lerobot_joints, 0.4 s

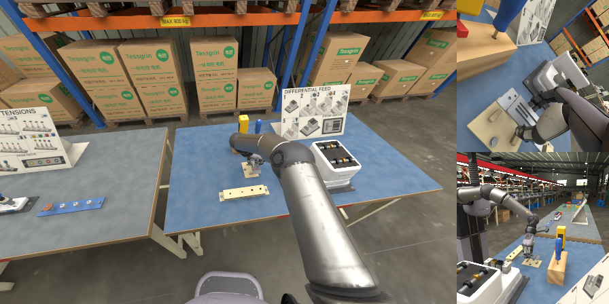R joints 102 -4 27 54 -69 -72 127, 604 -104 59, 0 0 -100, 20 -98 0, 35, tips 13 13 105, 20 61 105, 5 61 105, -9 33 50. Torso joints 781. Base. Camera 131 4 652, 67 3 -74, 5 -100 0
{"j1.pos": 102.3, "j2.pos": -4.0, "j3.pos": 27.4, "j4.pos": 54.5, "j5.pos": -69.4, "j6.pos": -71.9, "j7.pos": 126.5, "grip.pos": 44, "thumb_x.pos": 13.1, "thumb_y.pos": 13.5, "thumb_z.pos": 104.5, "index_x.pos": 19.6, "index_y.pos": 61.2, "index_z.pos": 105.2, "middle_x.pos": 5.5, "middle_y.pos": 61.3, "middle_z.pos": 105.4, "ring_x.pos": -8.5, "ring_y.pos": 33.5, "ring_z.pos": 50.1, "t1.pos": 780.7, "forward.pos": 0.0, "left.pos": 0.0, "turn_left.pos": 0.0}

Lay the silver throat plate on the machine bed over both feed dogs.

{"j1.pos": 116.6, "j2.pos": 11.0, "j3.pos": 25.0, "j4.pos": 74.0, "j5.pos": -74.5, "j6.pos": -67.8, "j7.pos": 125.1, "grip.pos": 25, "thumb_x.pos": 13.9, "thumb_y.pos": 28.2, "thumb_z.pos": 101.8, "index_x.pos": 18.9, "index_y.pos": 54.1, "index_z.pos": 103.7, "middle_x.pos": 5.2, "middle_y.pos": 54.0, "middle_z.pos": 103.5, "ring_x.pos": -8.6, "ring_y.pos": 35.3, "ring_z.pos": 46.9, "t1.pos": 781.8, "forward.pos": 0.0, "left.pos": 0.1, "turn_left.pos": 0.0}
